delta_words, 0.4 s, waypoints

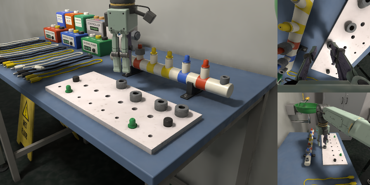R -42 223 663, 0 100 1, -31 1 -95, 42. Base. Camera 1099, -1 43 90, 100 2 0

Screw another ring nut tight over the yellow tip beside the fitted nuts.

R left 11 down 14 near 22 ccw 37 B500500500
